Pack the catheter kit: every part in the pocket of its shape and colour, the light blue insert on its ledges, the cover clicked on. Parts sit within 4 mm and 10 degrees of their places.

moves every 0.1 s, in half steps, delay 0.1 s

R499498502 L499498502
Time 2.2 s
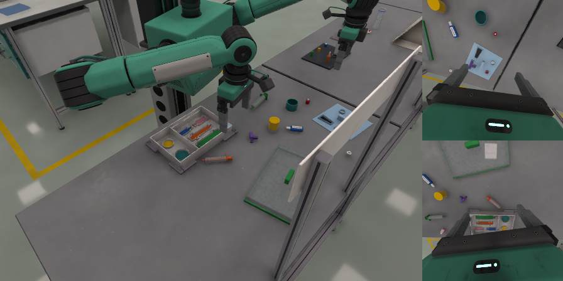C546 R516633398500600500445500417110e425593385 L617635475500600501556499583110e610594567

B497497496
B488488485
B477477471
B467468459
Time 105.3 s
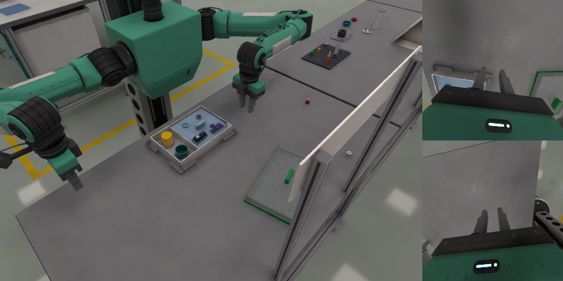C546 R412646353500600500429500571023e339625398 L534670454500600500571500430031e587624530

L595498547
L596498549
L598500549
L598500549e505502573
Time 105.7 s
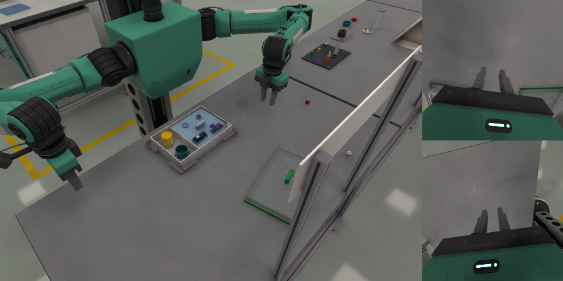C546 R412646353500600500429500571023e339625398 L558670465500600500571500429031e592626554

L595498547
L595498547500502498500
L595502547
L595508547
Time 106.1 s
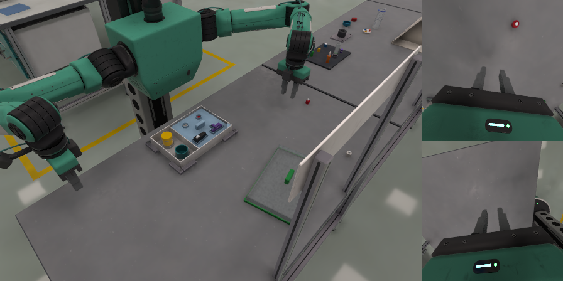C546 R412646353500600500429500571023e339625398 L577670474500600500570500429031e592627565

L586512543
L573518538e496502536
L554518528e497502523
L535514518
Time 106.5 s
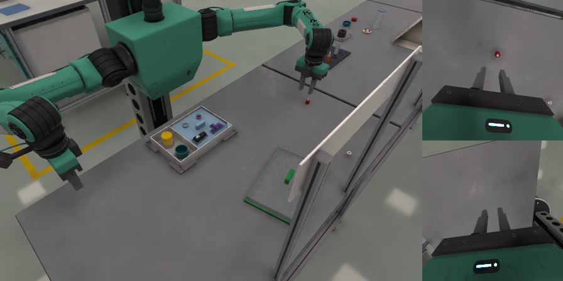C546 R413646353500600500429500571023e339625398 L595673483500600500570500429031e592629576

L514508509
L503500503
hold
hold
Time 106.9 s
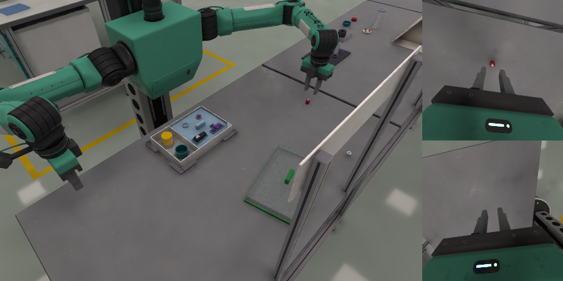C546 R412646353500600500429500571023e339625398 L600675486500600500570500429031e591630578

hold
hold
L498500500
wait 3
L498510500
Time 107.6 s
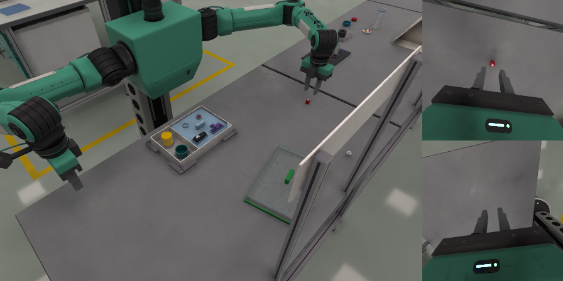C546 R413646353500600500429500571023e339625398 L600675486500600500570500429031e591630578

L498524500
L500538502
L500544502
L499540502
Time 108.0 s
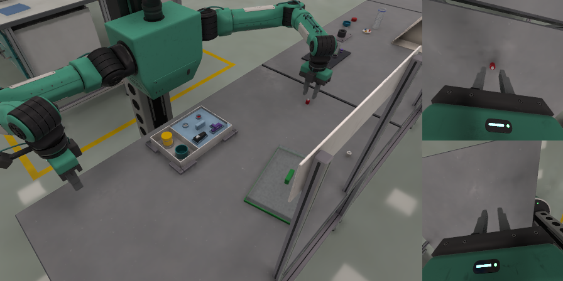C546 R413646353500600500429500571023e339625398 L600681485500600500570500429031e592632578

L499530502500500500497
L500516502
L500508500500500500497
L500504500
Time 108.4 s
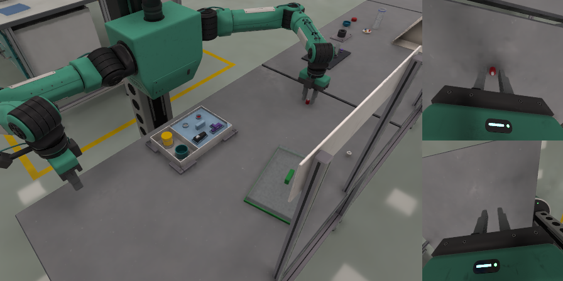C546 R413646353500600500429500571023e339625398 L600687485500600501570500429025e592635578

L499500502500500500497
hold
L500498502500500500497
hold
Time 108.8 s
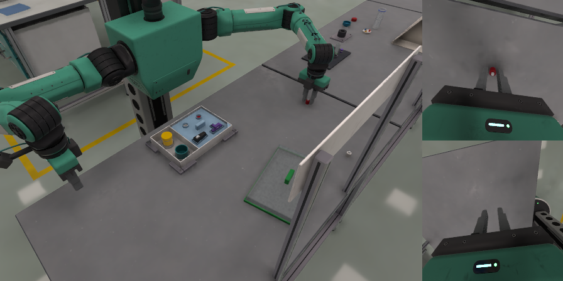C546 R413646353500600500429500571023e339625398 L600688485500600501570501429019e592635578

L499500502500500500497
hold
L500498502498500500497
hold
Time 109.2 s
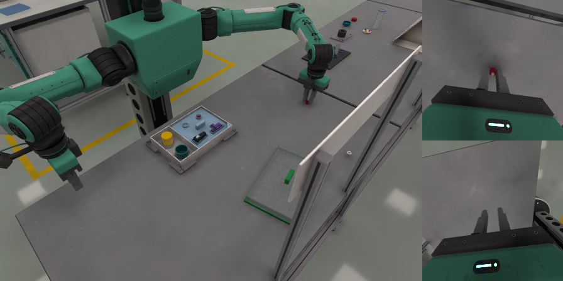C546 R412646353500600500429500571023e339625398 L600688485500600501570500429014e592635578

hold
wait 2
L499490502
L499476502
L499458502
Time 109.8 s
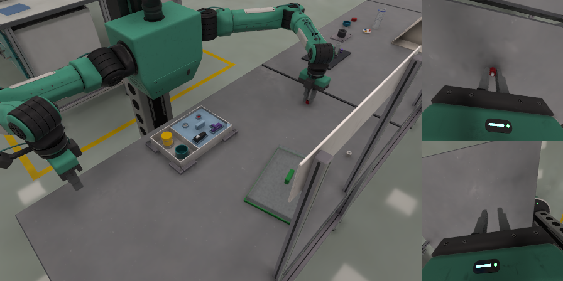C546 R413646353500600500429500571023e339625398 L600687485500600500570500429014e591635578

Re500498500 L496444501e500476492
L487438499
L472440496
L450454489
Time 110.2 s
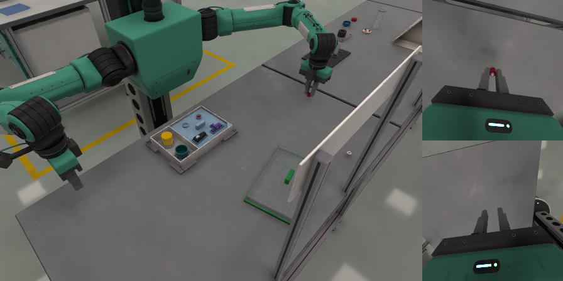C546 R413646353500600500429500571023e339625398 L599676485500600500570500429014e591630577

L428470484
L411484480
L402494476e504490464
L398500475e503490452
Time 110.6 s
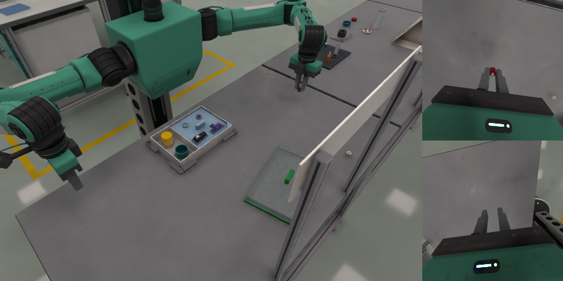C546 R413646353500600500429500571023e339624398 L582669481500600500570500429014e592627571

L396500477e502492448
L396500477500500500500e501490442
L398498477
L398498475
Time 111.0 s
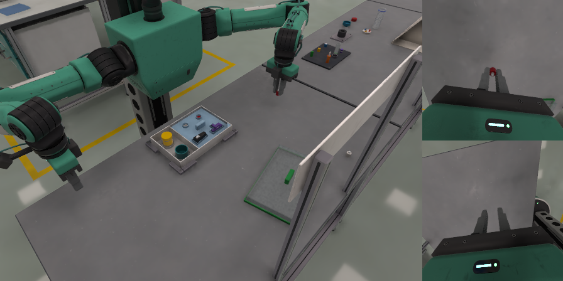C546 R412646353500600500429500571023e339624398 L559669475501600500570500429014e592625559

L398500477
L396500477
L398498477
L398498477e479484412
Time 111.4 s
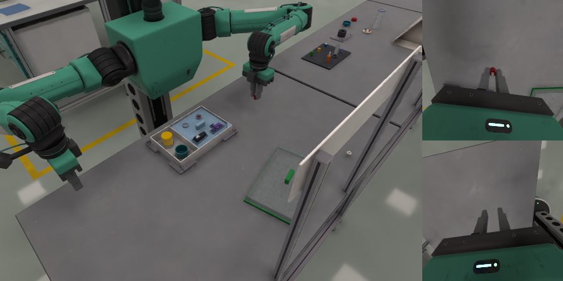C546 R412646353500600500429500571023e339624398 L539669470501600500570500429014e591624546

L398498477e473480410
L398498477
L398500477
L398502477
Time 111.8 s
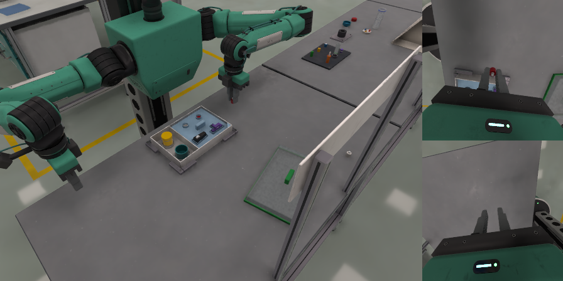C546 R412647353500600500429500571023e339624398 L514669464501600500570499429014e583619521

L400504476
L409508478
L420510484
L442510489
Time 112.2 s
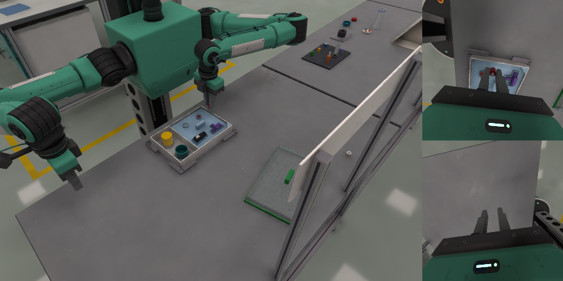C546 R412647353500600500429500571023e339624398 L493671458501600500570499429014e572618502

L464510494
L483506498
hold
hold
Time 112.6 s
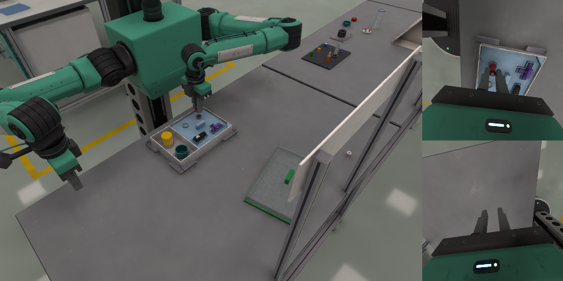C546 R412646353500600500429500571023e339624398 L486673456501600500570500429014e568619498

hold
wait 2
L501498504
hold
L501498504
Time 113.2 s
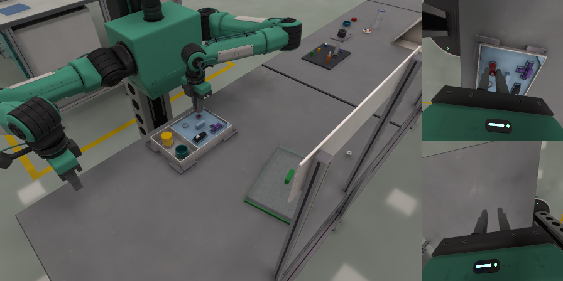C546 R412646353500600500429500571023e339624398 L486673456501600500570500429014e569619498

hold
hold
L500510502
L500520502e500506498
L499526502
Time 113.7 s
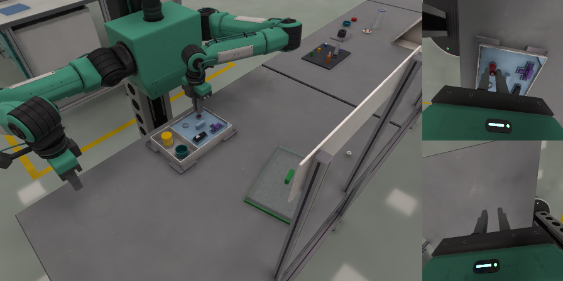C546 R412646353500600500429500571023e339624398 L486674457501600500570500429014e569619498

L499524502
L500518502
L500512502
hold
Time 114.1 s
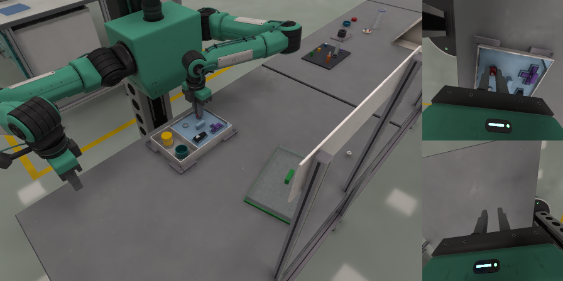C546 R412646353500600500429500571023e339624398 L486679456501600500570500429014e569622498

L500502502500500500508
L500502502
hold
hold
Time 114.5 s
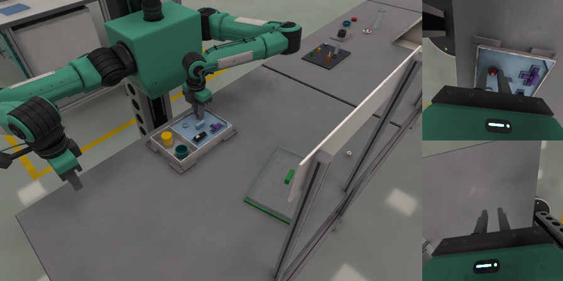C546 R412646353500600500429500571023e339624398 L486680456501600500570500429022e569622498

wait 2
L499488502
L499478502
L501466504
L503456503
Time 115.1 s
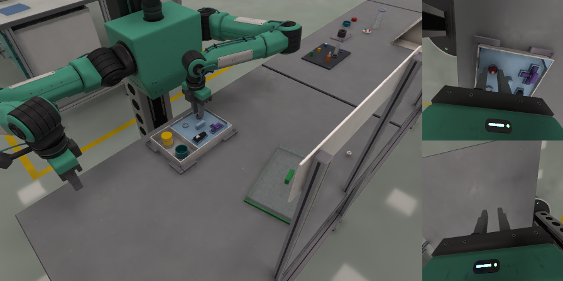C546 R412646353500600500429500571023e339624398 L486678456501600500570500429022e569621498

L512460499500502500500
L527474494500506498509
L548488487501512498500
L569496480503516497500
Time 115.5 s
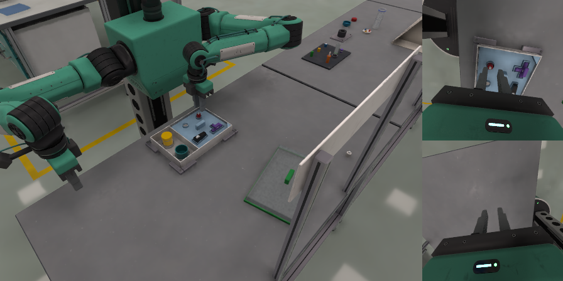C546 R412646353500600500429500571023e339624398 L490670455501600500568499427031e571618502

L586498474503520497500
L596498471503522495500e528508539
L597498469503522495500e523500536
L599498468501522496500
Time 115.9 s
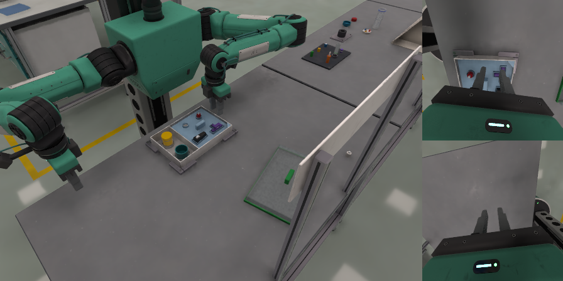C546 R413646353500600500429500571023e339624398 L507670450503600503558500418031e576620508

L599498468501522496500
L599500468503522493500
L599498468503522493500
L597498469501524494500
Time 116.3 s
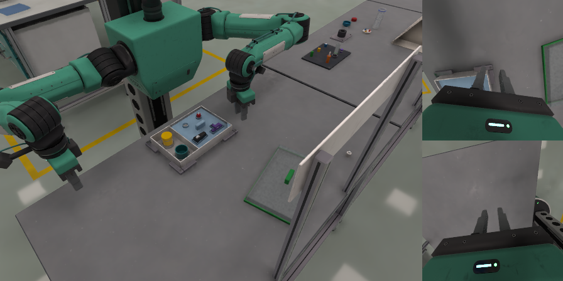C546 R412646353500600500429500571023e339624398 L529670442507600504543500410031e580621515

L599498468501524494500e508500515
L599498468501522494500e504498509
L599498466501522494500e500498502
L599498466501524494500e500502500
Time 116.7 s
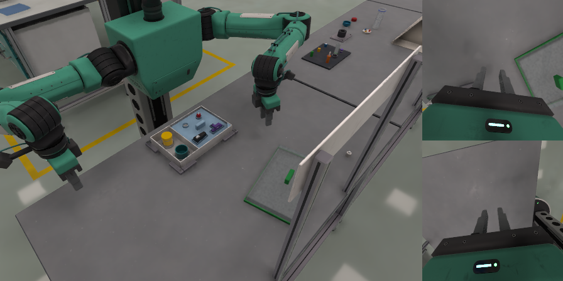C546 R412646353500600500429500571023e339624398 L553670434512599504525501403031e582621518

L599498466499524494500e497498495
L599498466499522494500
L599498466499522494500
L599496466499524494500
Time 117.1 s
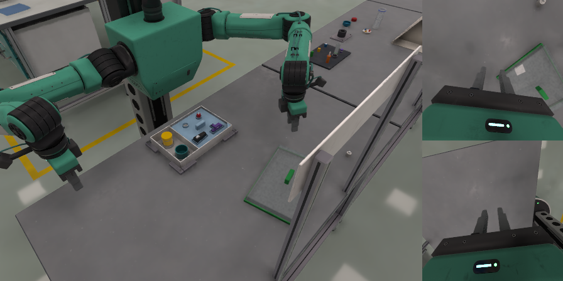C546 R412647353500600500429500571023e339625398 L573670427516599503510501401031e581621517

L597498467498524492500
L597498465498522492500e484502469
L597502465498522492500e481502461
L597506465496522493500e478506458
